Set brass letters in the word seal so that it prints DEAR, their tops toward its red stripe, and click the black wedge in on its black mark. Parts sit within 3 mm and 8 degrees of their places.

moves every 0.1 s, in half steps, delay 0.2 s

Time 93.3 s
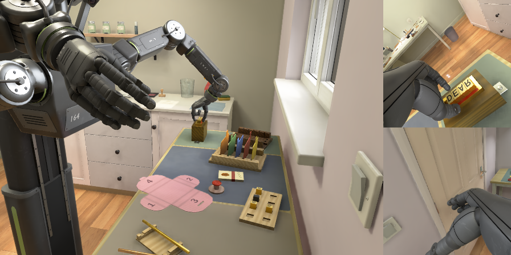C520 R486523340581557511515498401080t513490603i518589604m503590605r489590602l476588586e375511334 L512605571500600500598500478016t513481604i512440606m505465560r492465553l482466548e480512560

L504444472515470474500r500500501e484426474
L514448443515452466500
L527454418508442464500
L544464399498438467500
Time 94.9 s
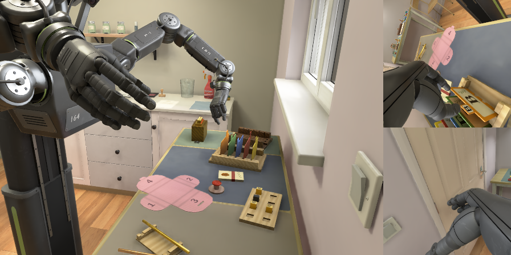C520 R486523340581557511516498401080t513490603i518589604m503590605r489590602l476588586e375511334 L531590521532594487555493583016t513481605i512441606m505464562r492466556l482467550e472507564

L470510436456432493500
L470510430460430491500
L472512429462432491500
L479510439473444494500
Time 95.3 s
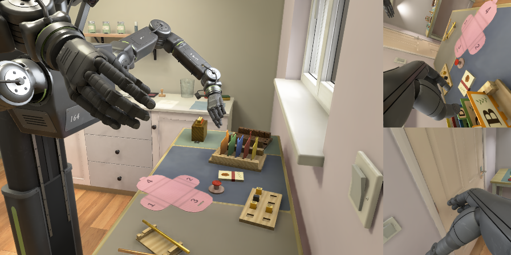C520 R485523340581557511516498401080t513490603i518589604m503590605r489590602l476588586e375511334 L528592511543588478520515597016t513481605i512441606m505464562r492466556l482467550e462514572

L485510452482460497500
L491508463489472499500
L494508468491478499500
L496506468491480499500
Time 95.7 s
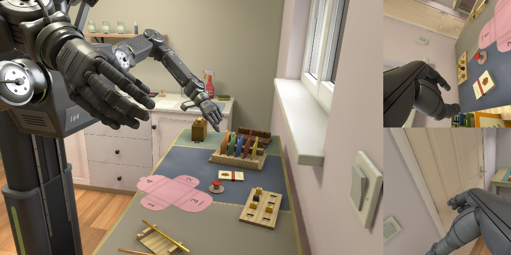C520 R485523340581557511516498401080t513490603i518589604m503590605r489590602l476588586e375511334 L526593502552583479493528596016t513481605i512441606m505464562r492466556l482467550e458522575

L496506468492480500500
L496504466492480500500
L505510442490474503500
L519514411485464507500
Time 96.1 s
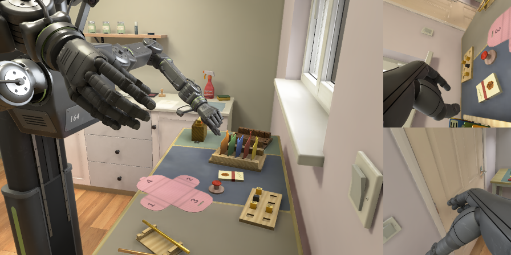C520 R485523340581557511516498401080t513490603i518589604m503590605r489590602l476588586e375511334 L526594497554582482481533592016t513481605i512441606m505464562r492466556l482467550e456531577

L535516387483460513500
L548516375482462518500
L556520374487466525500e650510394
L560522375488472529500e639504380
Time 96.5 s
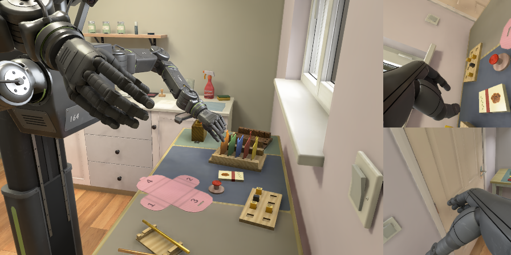C520 R485523340581557511515498401080t513490603i518589604m503590605r489590602l476588586e375510334 L528597485554583486464538585016t513481605i512441606m505464562r492466556l482467550e467538573

L563526376490474535500
L565528378490474536500
L566534380489468539500
L562540381489462541500
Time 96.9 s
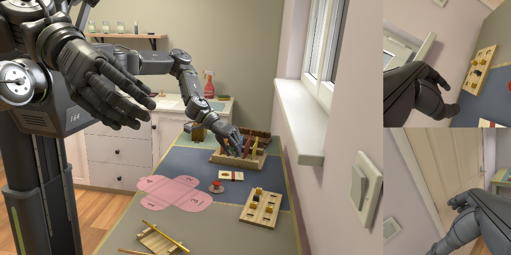C520 R486523339581557511515498401080t513490603i518589604m503590605r489590602l476588586e375511334 L538601466543589488445537575016t513481605i512441606m505464562r492466556l482467550e490539555

L553548392491454540500e564516355
L539554409498452540500
L524550436502456535500
L511540461504466528500
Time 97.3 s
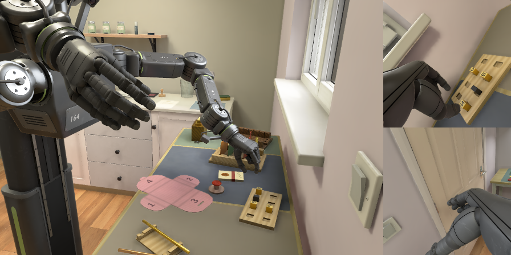C520 R486523339581557511515498401080t513490603i518589604m503590605r489590602l476588586e375511334 L549609445523597490422524557016t513481605i512441606m505464562r492466556l482467550e506541528

L503526482504478520500
L500514494
hold
hold
